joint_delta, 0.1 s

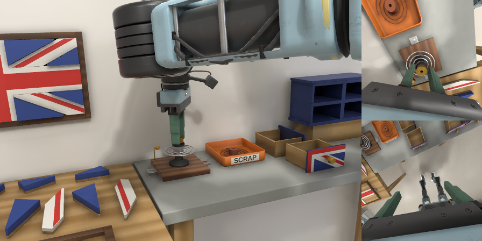R joints 131 0 -66 90 -72 112 -83, 362 59 376, 0 0 -100, 0 -100 0, 110. L joints 106 45 -86 65 86 -86 -94, 609 388 86, 0 0 -100, -91 41 0, 34. Torso joints 434. Camera -129 503 317, 96 -16 -25, -17 -98 -4

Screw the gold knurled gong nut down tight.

R498500499501499499500500 L502502494506499506780506 T501
